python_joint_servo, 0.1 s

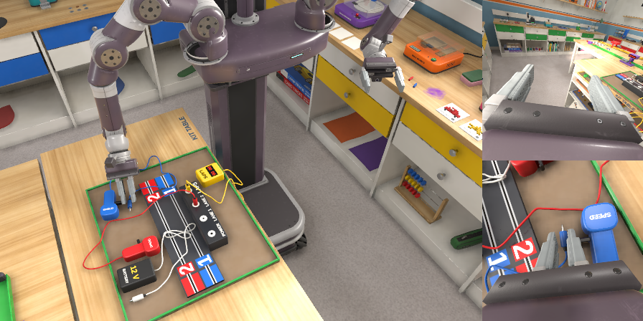R joints 95 63 57 56 93 39 7, 173 -534 35, 62 -14 -77, -23 -97 -1, 20. L joints 78 77 2 129 -102 -79 152, 305 304 271, 88 -46 -7, -47 -88 -2, 94. Torso joints 847. Base. Camera 1043 -536 1034, -62 29 -73, 44 90 -2
right.servo_j([1.654, 1.091, 0.996, 0.986, 1.621, 0.686, 0.127])
right.gripper.move(0.020)
left.servo_j([1.355, 1.337, 0.035, 2.244, -1.777, -1.387, 2.659])
left.gripper.move(0.094)
torso.move(0.847)
base.move(0.000, 0.000, 0.000)

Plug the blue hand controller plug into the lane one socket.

right.servo_j([1.653, 1.128, 0.987, 0.957, 1.627, 0.686, 0.122])
